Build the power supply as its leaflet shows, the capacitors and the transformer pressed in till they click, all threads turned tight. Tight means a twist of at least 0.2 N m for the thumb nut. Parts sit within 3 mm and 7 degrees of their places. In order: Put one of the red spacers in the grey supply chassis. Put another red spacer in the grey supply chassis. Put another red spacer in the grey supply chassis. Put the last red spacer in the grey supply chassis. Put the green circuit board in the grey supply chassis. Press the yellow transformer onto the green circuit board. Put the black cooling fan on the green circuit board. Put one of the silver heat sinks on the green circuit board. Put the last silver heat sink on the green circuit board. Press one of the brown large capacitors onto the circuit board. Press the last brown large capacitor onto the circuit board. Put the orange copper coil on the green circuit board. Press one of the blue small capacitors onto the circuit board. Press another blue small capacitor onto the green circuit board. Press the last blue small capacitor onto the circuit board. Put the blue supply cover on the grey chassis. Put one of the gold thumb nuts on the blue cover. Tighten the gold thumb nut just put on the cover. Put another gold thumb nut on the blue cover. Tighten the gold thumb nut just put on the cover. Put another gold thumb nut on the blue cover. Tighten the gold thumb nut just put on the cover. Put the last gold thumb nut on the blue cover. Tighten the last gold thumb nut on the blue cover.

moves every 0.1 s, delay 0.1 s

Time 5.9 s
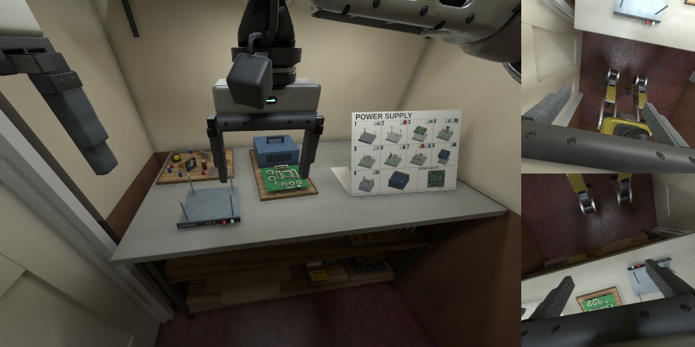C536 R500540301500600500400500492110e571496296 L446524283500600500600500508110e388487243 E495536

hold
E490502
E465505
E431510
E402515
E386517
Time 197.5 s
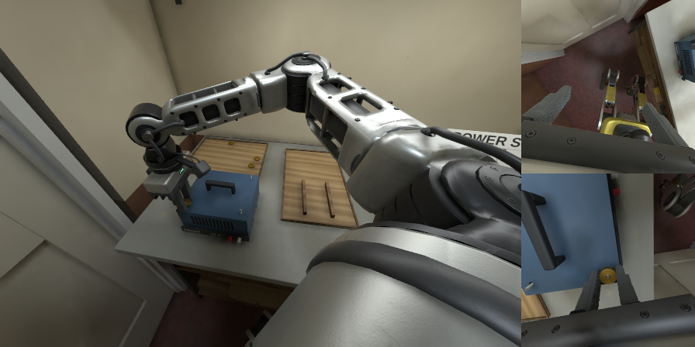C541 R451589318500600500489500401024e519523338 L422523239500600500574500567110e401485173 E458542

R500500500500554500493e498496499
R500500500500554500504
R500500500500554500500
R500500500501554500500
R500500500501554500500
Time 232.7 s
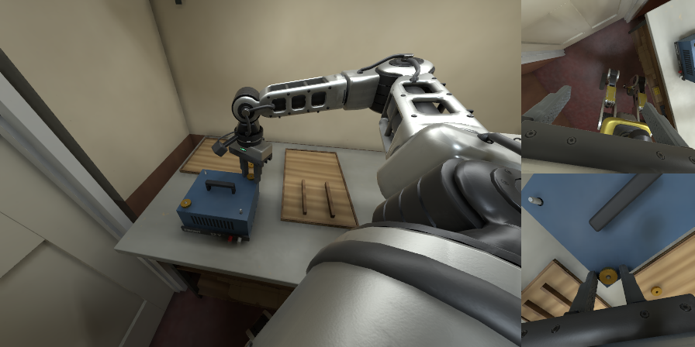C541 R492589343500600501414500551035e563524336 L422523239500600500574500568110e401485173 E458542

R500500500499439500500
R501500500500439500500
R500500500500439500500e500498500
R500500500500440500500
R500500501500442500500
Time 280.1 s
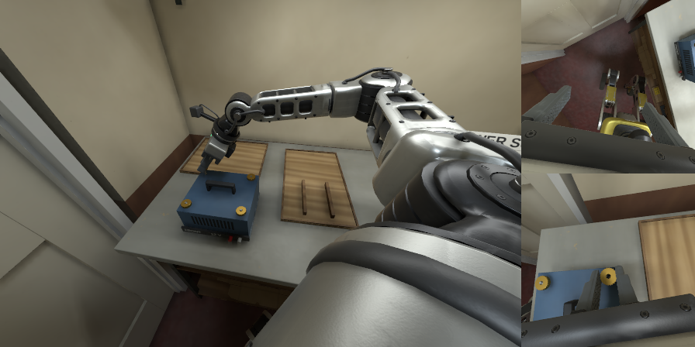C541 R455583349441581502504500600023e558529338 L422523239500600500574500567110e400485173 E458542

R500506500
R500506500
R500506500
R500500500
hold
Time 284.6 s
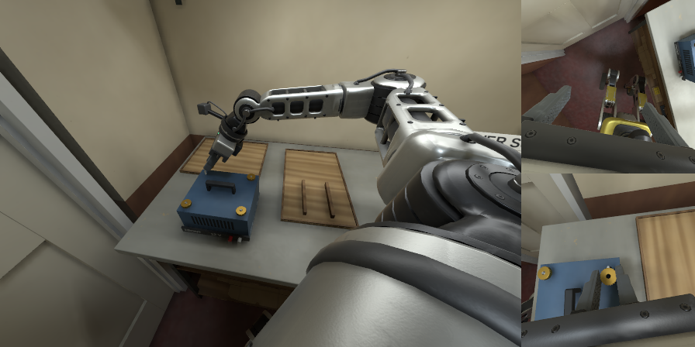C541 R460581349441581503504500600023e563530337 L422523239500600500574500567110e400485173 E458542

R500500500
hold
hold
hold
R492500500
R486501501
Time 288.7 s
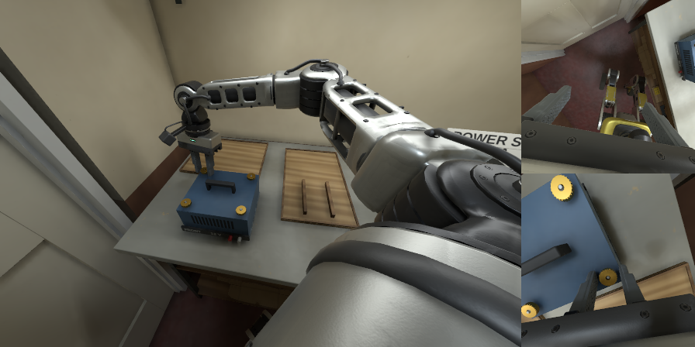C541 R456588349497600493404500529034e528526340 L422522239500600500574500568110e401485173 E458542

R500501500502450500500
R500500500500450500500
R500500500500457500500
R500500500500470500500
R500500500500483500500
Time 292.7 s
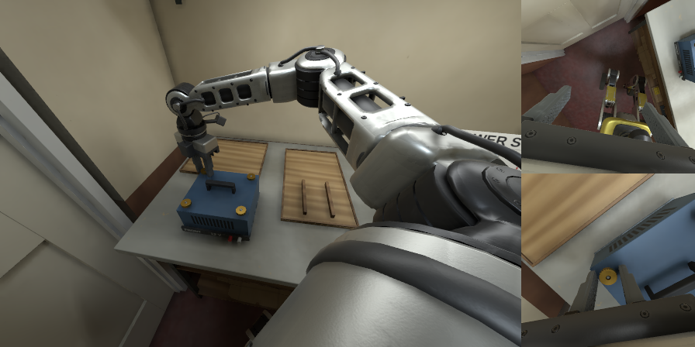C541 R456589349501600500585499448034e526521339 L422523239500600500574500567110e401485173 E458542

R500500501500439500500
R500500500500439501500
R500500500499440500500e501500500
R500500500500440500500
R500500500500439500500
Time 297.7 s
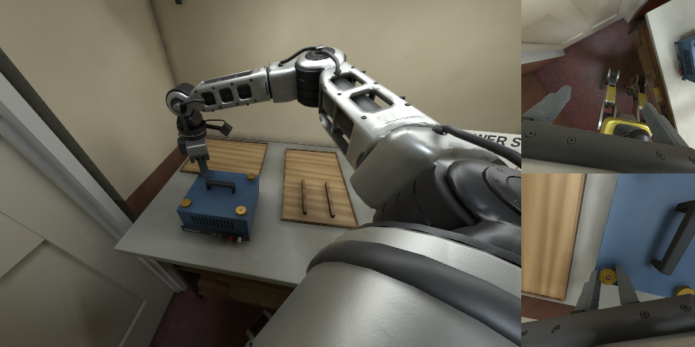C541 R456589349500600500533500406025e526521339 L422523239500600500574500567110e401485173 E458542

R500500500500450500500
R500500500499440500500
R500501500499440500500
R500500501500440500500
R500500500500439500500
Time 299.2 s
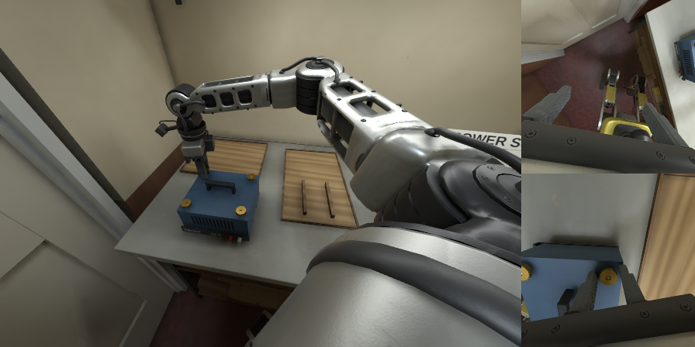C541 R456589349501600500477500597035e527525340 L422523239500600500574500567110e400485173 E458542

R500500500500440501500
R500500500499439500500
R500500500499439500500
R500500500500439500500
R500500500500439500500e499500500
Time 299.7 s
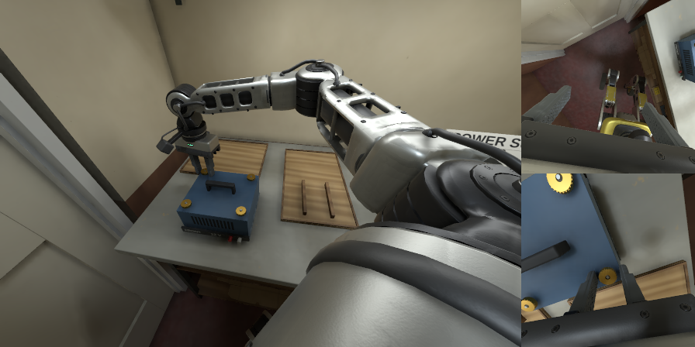C541 R456590349501600500403501522035e527526340 L422523239500600500574500567110e400485173 E458542

R500500500499439500500
R500500500499439500500
R500500500500442500500
R500500500500457500500
R500500500500478500465
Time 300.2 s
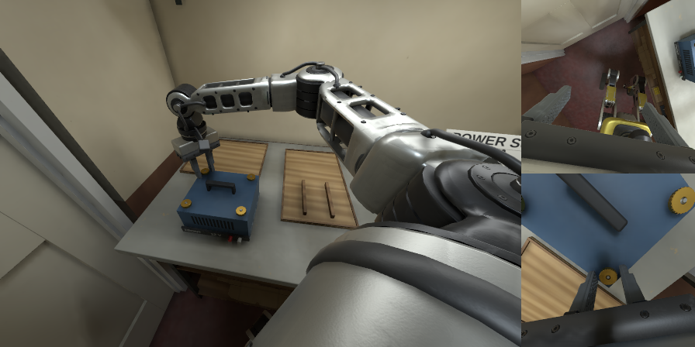C541 R456590349501600500436500423035e527527340 L422523239500600500574500567110e400485173 E458542

R500500500500511500500
R500500500500540500500e499497500
R500500500500554500500
R500500500500556500500
R500500500501556500500
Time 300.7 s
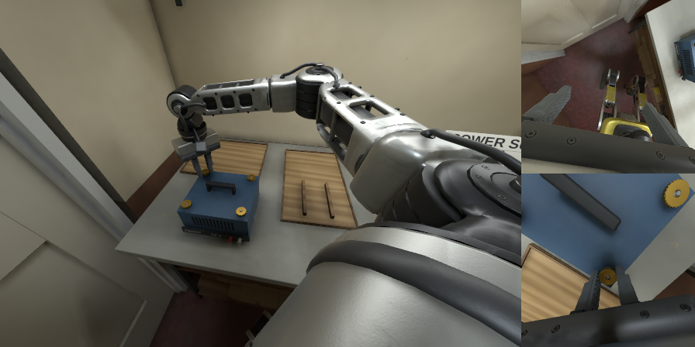C541 R456590349501600500417500444024e527528340 L422524239500600500574500567110e400485173 E458542

R500500500501556500500e498497500
R500500500500556500500
R500500500500557500500
R500500500500557500500
R500500500500556499500e499495499
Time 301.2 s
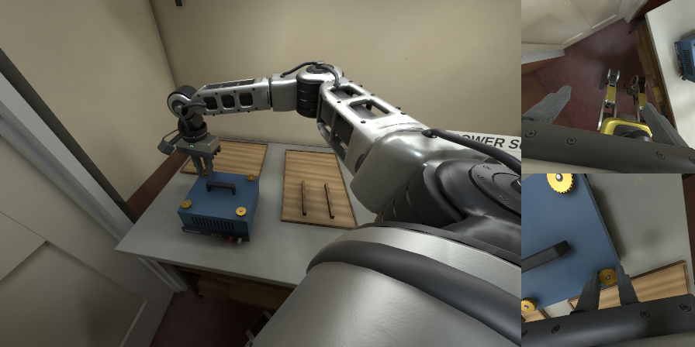C541 R456590349500600500410500543024e527527340 L422524239500600500574500567110e400485173 E458542

R500500500500556499500
R500500500501556499500
R500500500501556500500
R499500500500556500500
R499500500500557500500
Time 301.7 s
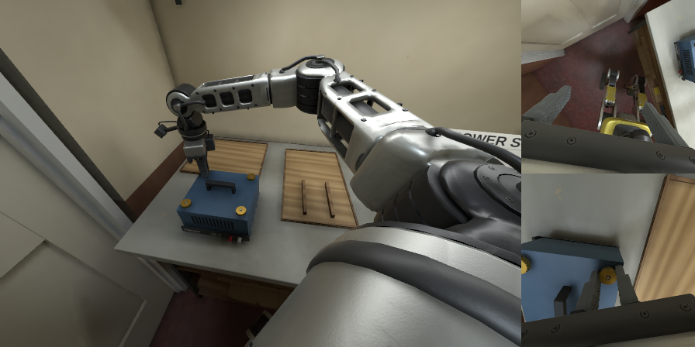C541 R456590349501600500490500600024e527524340 L422523239500600500574500567110e400485173 E458542

R499500500501557500500
R500500500501556500500e499496500
R500500500501556500500
R500500500500556500500
R500500500500556500500
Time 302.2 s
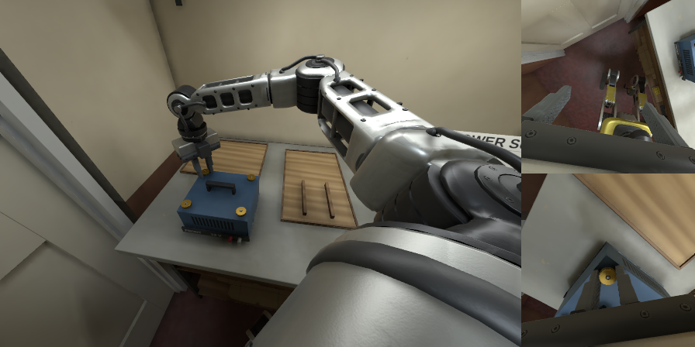C541 R456590349500600500574500567024e527524340 L422524239500600500574500567110e400485173 E458542

R500500500500556499500e498496499
R500500500500557499500
R500500500501557499500
R500500500501556499500
R500500500500556499500e498495499
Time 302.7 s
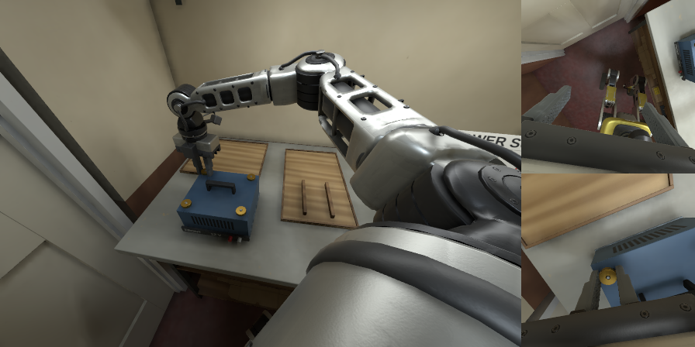C541 R456590349500600499595500470024e526522340 L422523239500600500574500568110e400485173 E458542

R500500500500554500500
R500500500500541500500
R500500500500521500510
R500500500500487500500
R500500500500456500500
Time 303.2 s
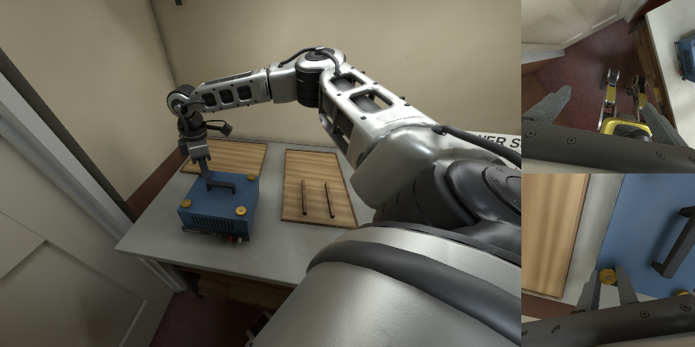C541 R456590349500600500537500407029e526521339 L422523239500600500574500567110e400485173 E458542

R500500500500442500500
R500500500500440500500
R500501500500439500500
R500501500499439500500e499501500
R500500501500439500500
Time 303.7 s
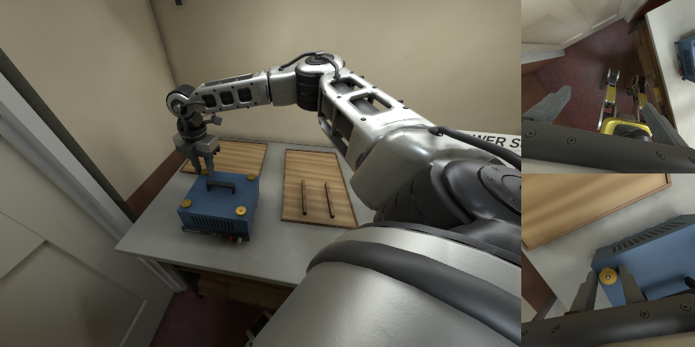C541 R456590349500600500597500477034e526523340 L422523239500600500574500567110e400485173 E458542

R500499501500439500500
R501500500500439500500
R500500500499440500500
R500500500499440500500
R500500500500439500500e500500500
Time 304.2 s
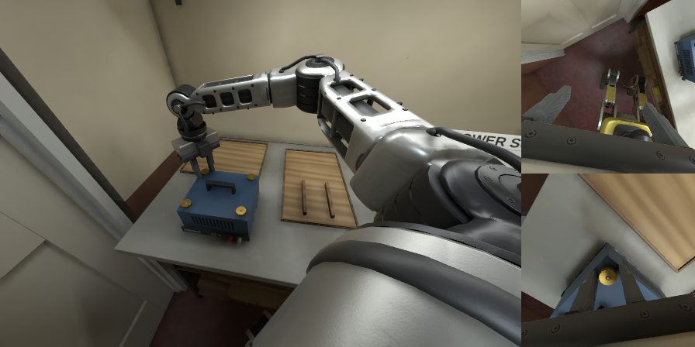C541 R456590349501600500563500578034e526524340 L422523239500600500574500567110e400485173 E458542

R500500500500439501500
R500500500499439501500
R500500500499439500500
R500500500500439500500
R500500499500439500500
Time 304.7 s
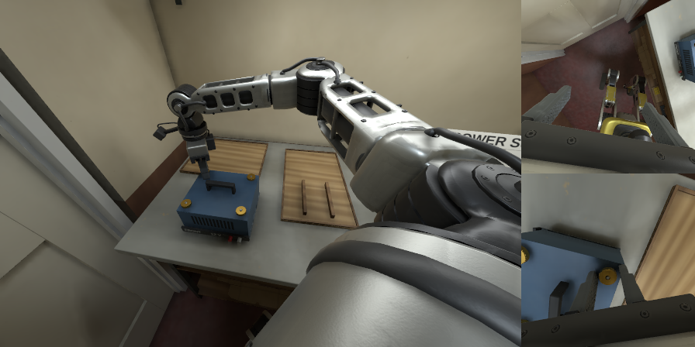C541 R456590349500600499458501591034e527525340 L422523239500600500574500567110e400485173 E458542

R500500500500439500500e499499500
R500500500499440500500
R500500500499440500500
R500501500500439500500
R500500500500439500500
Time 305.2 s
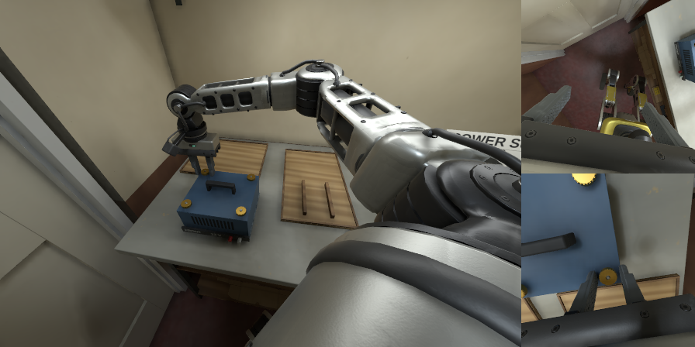C541 R456590349501600499400501502034e527526340 L422523239500600500574500567110e400485173 E458542

R500500500500439500500
R500500500499442500500
R500500500499457500500
R500500500500474500500e498498500
R500500500500488500500
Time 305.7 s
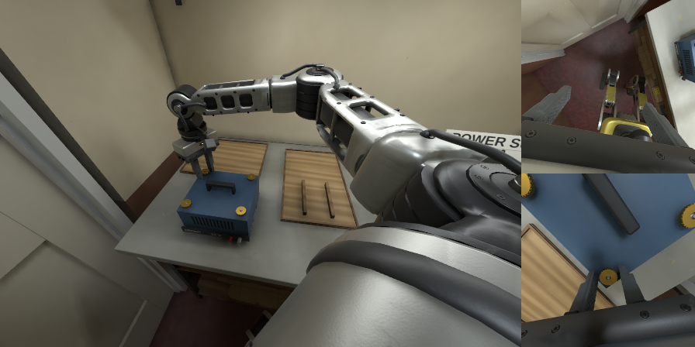C541 R456590349501600499446500416034e527528340 L422523239500600500574500567110e400485173 E458542

hold
hold
R500500500500525500466
R500500500501550500500
R500500500501560500500
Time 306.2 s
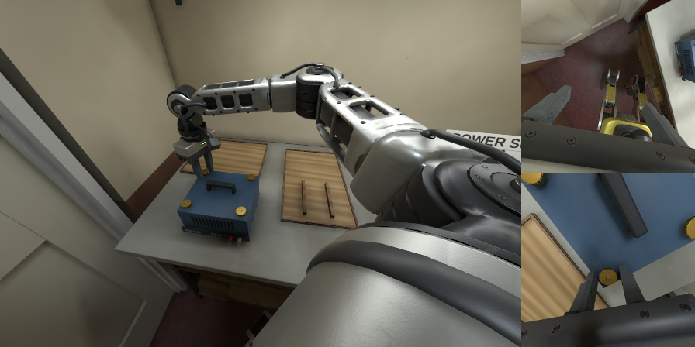C541 R456590349501600499444500417024e527528340 L422523239500600500574500567110e400485173 E458542

R500500500500560500500e498497500
R500500500500561500500
R500500500501561499500
R500500500501561499500
R500500500500560500500
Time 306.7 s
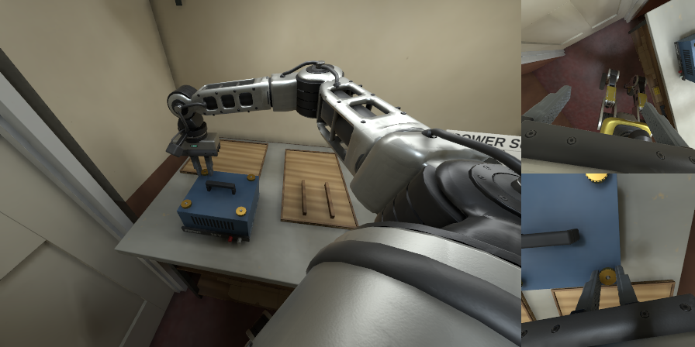C541 R456590349500600500401500514023e527527340 L422524239500600500574500567110e400485173 E458542

R500500500500560500500e499497500
R500500500500561500500
R500500500501561500500
R500500500501561499500e499496499
R500500500500561499500
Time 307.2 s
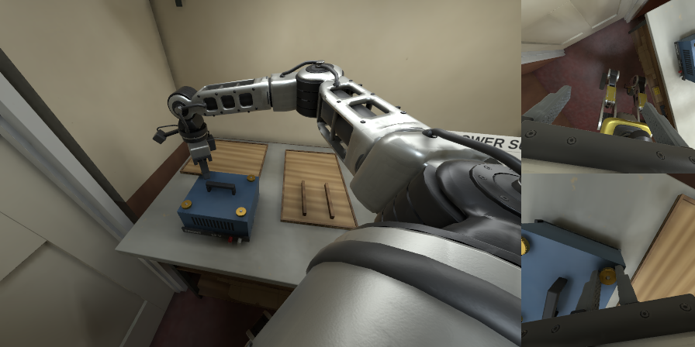C541 R456591349500600500468500595023e527526340 L422524239500600500574500567110e400485173 E458542

R500500500501561500500
R500500500501561500500
R500500500501561499500
R500500500500561499500e499494499
R500500500500560499500
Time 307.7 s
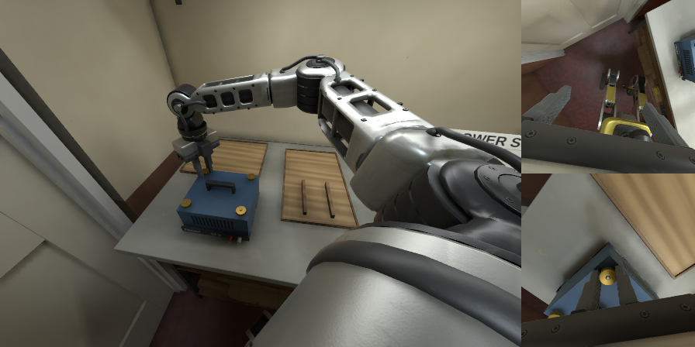C541 R456590349500600500572500570023e527524340 L422523239500600500574500567110e400485173 E458542

R500500500501560499500
R500500500501561499500
R500500500500561499500
R500500500500561499500
R500500500500561499500
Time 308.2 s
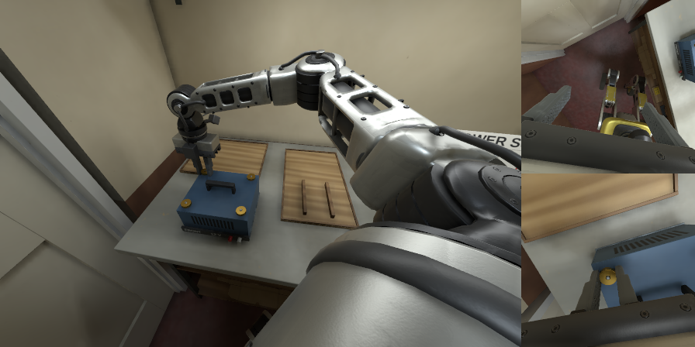C541 R456590349500600500594500467023e526522340 L422523239500600500574500567110e400485173 E458542

R500500500500558499500e498495499
R500500500500543499500
R500500500500522499511
R500500500500488500500
R500500500500457500500
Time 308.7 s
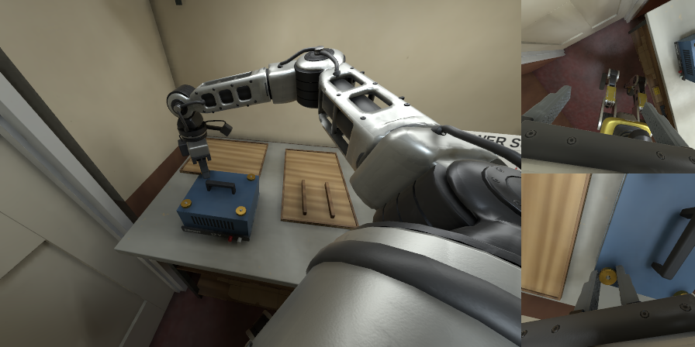C541 R456590349500600500538500407034e526521339 L422523239500600500574500567110e400485173 E458542

R500500500500442500500
R500500500500439500500
R500501500499439500500
R500500500499439500500e500501500
R500500501500439500500
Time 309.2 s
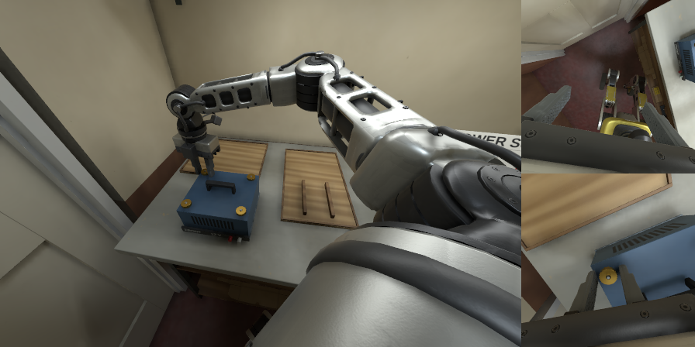C541 R456590349500600500598499478034e526523340 L422523239500600500574500567110e400485173 E458542

R500500500500439500500
R500500500500439500500
R500500500499439500500
R501500500499440500500
R500500500499440501500e502499500
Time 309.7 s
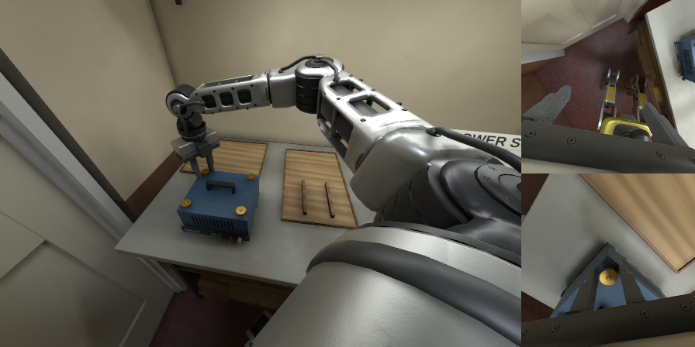C541 R456590349501600500562500578034e526524340 L422523239500600500574500567110e400485173 E458542

R500500500500439501500
R500500500500439500500
R500501500500439500500
R499500500499439500500
R500500500499439500500
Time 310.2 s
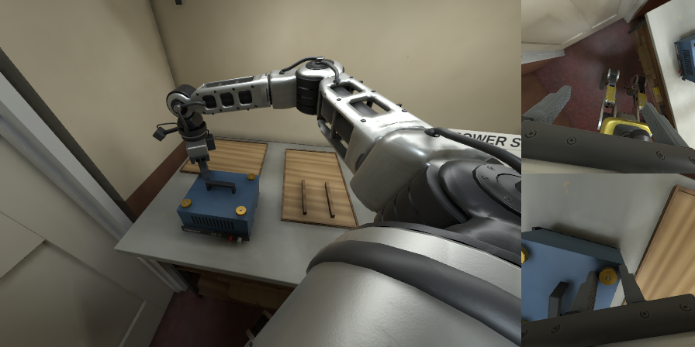C541 R456590349500600500457500590034e527525340 L422523239500600500574500567110e400485173 E458542

R500500500500439500500
R501500500500440500500e501498500
R500500500499440500500
R499500500499439500500
R500501500499439500500
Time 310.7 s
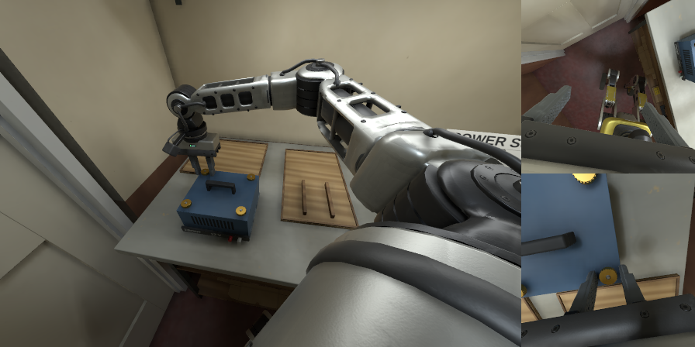C541 R456590349501600500400501501034e527526340 L422523239500600500574500567110e400485173 E458542

R500500500500439500500
R500500500500442500500
R500500500500457500500
R500500500499478500478
R500500500500511500500
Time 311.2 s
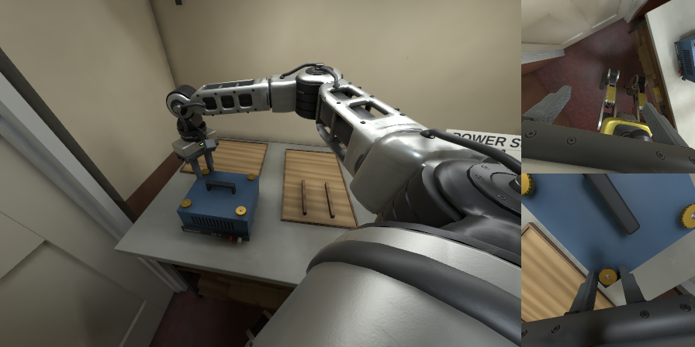C541 R456590349501600500447500416034e527528340 L422523239500600500574500567110e400485173 E458542

R500500500500541500500e499497500
R500500500500555500500
R500500500500558500500
R500500500501558500500
R500500500501558500500e498497500
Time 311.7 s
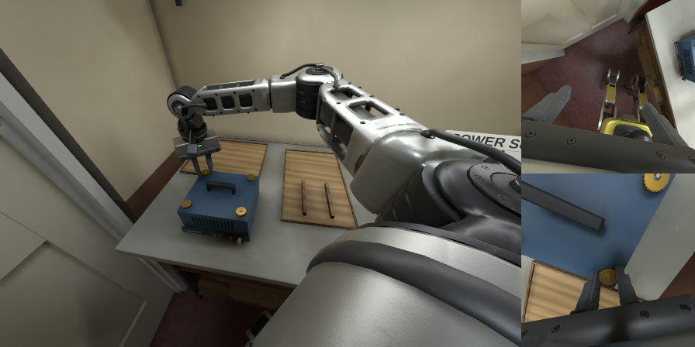C541 R456591349500600499406500465024e527528340 L422524239500600500574500567110e400485173 E458542

R500500499500558500500
R500500499500558500500
R500500500500558500500
R500500500500558499500e499495499
R500500500500558499500
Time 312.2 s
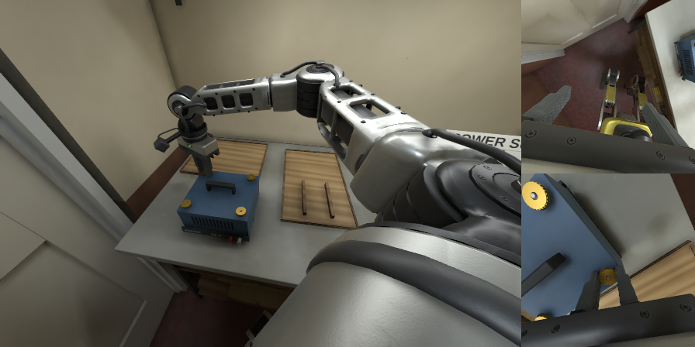C541 R456591349500600500424500565024e527527340 L422524239500600500574500567110e400485173 E458542

R500500500500558499500
R500500500500559500500
R500500500500559500500
R500500500501558500500
R500500500500555499500
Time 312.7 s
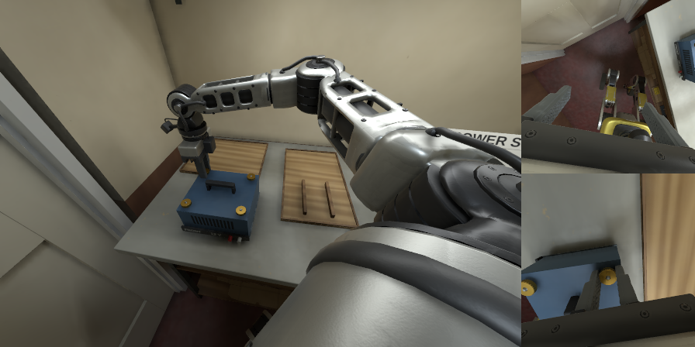C541 R456590349500600500520500598024e527525340 L422523239500600500574500567110e400485173 E458542

R500500500500542499500
R500500500500526500500
R500500500501512500500
hold
hold
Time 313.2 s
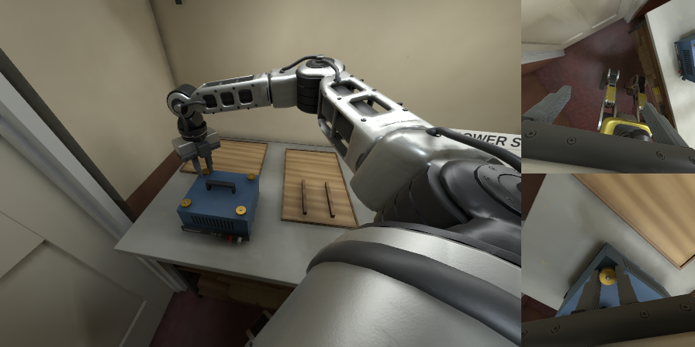C541 R456590349500600500575500566023e527524340 L422523239500600500574500567110e400485173 E458542

R500500500500513500500e498497500
R500500500500526500500
R500500500500531500500
R500500500500530500500
R500500500500525499500
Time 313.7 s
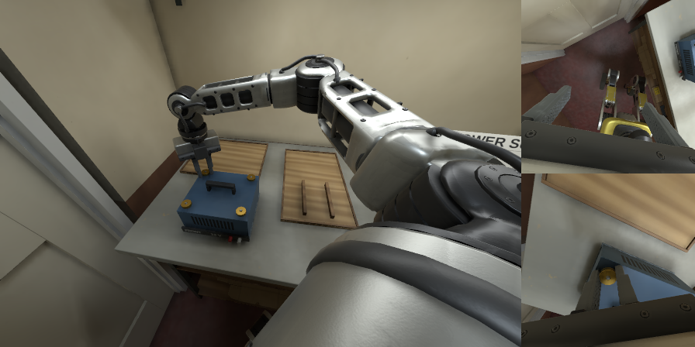C541 R456591349500600500592500540023e527524340 L422524239500600500574500567110e400485173 E458542

R500500500500519499500
R500500500500511499500
hold
hold
R500500500500513499500
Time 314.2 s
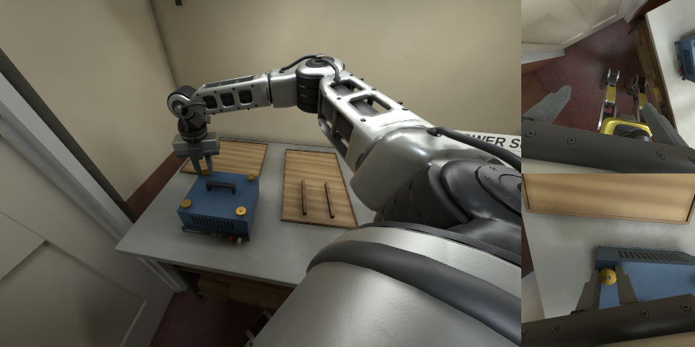C541 R456591349500600500599500513023e527524340 L422523239500600500574500567110e400485173 E458542

R500500500500526499500
R500500500500531499500e498495499
R500500500500531499500
R500500500500526499500
R500500500500520500500
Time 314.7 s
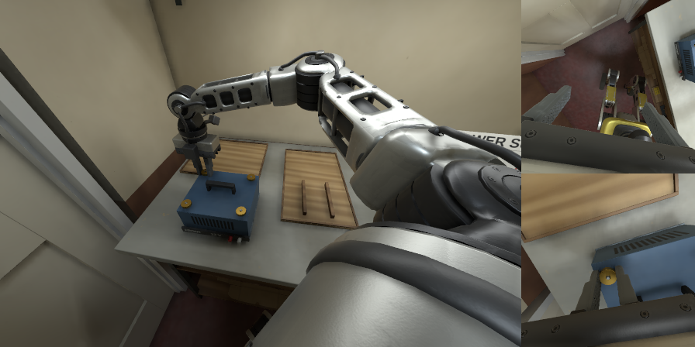C541 R456590349500600500596500472023e526523340 L422523239500600500574500567110e400485173 E458542

R500500500500512500500
hold
hold
R500500500500513500500
R500500500500526499500
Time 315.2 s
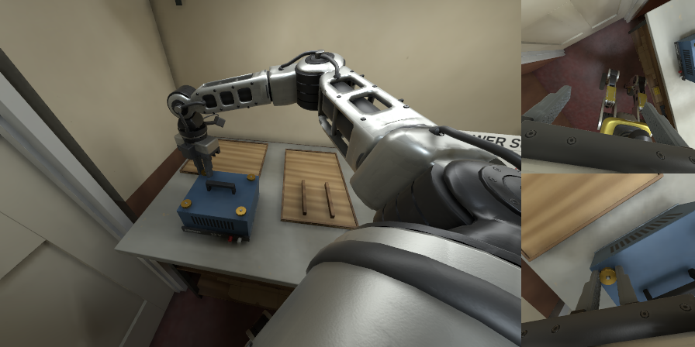C541 R456590349500600500589500455023e526522340 L422523239500600500574500567110e400485173 E458542

R500500500500532499500
R500500500500531500500
R500500500500527500500
R500500500500521500500
R500500500500512500500
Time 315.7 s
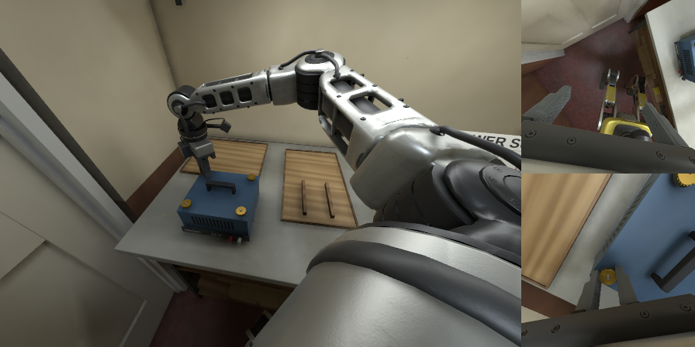C541 R456590349500600500558500418023e526522340 L422523239500600500574500567110e400485173 E458542

hold
hold
R500500500500501500510
R500500500500501500509
hold
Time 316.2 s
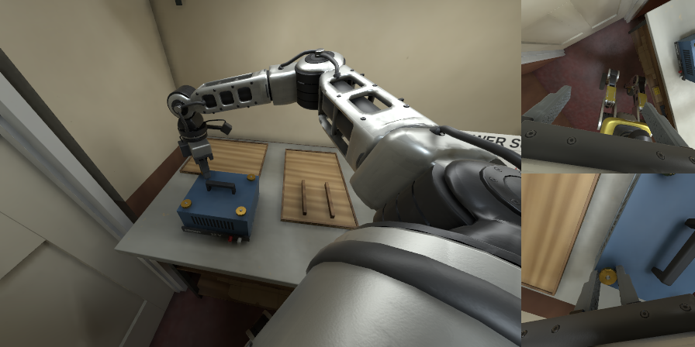C541 R456590349500600500549500413033e526522340 L422523239500600500574500567110e400485173 E458542

hold
hold
R500498500
R500493500
R500483500
R500472500
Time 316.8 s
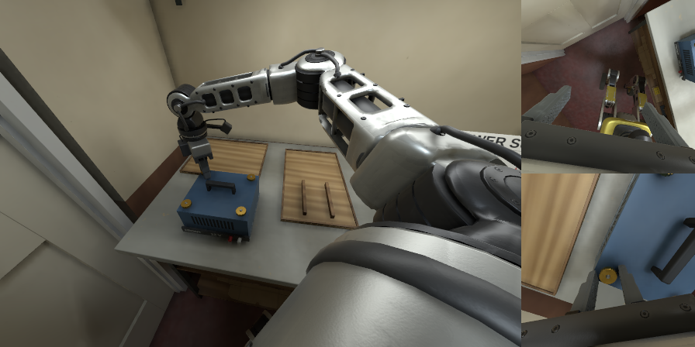C541 R456589349500600500549500413032e526521339 L422523239500600500574500567110e400485173 E458542

R500458499
R503450496500500500528e505477496
R516454484e517475496
R529464471e530482498
R534480466e535490499
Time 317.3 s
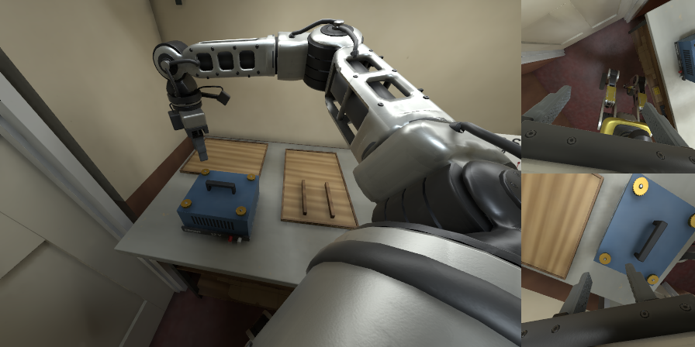C541 R459568346500600500548500413060e531511338 L422523239500600500574500568110e401485173 E458542

R532493468
R525500475
R516501484
R507501493
R502501498
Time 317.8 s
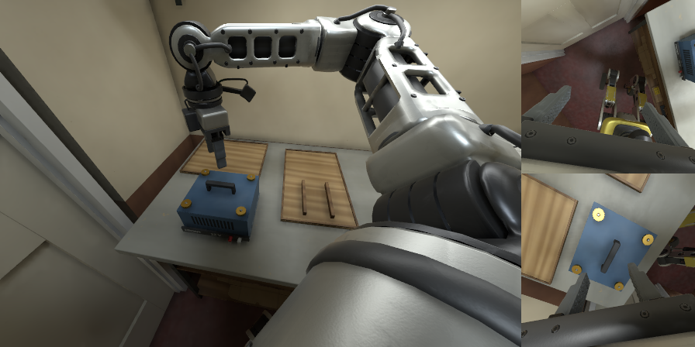C541 R472563333500600500548500413060e545509337 L422523239500600500574500567110e400485173 E458542

hold
hold
hold
hold
hold
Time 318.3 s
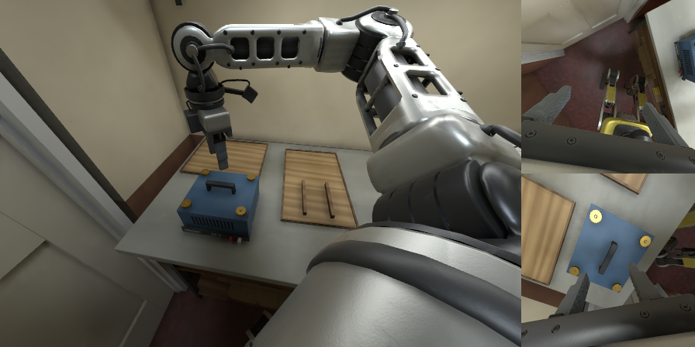C541 R474563332500600500548500413060e546509337 L422523239500600500574500567110e400485173 E458542

hold
hold
hold
hold
hold
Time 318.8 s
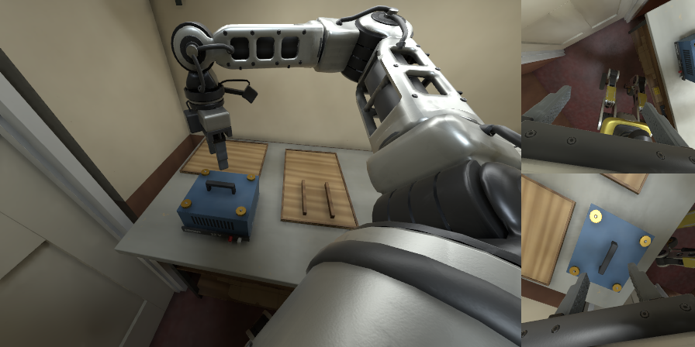C541 R474563332500600500549500413060e545509337 L422523239500600500574500567110e400485173 E458542

done
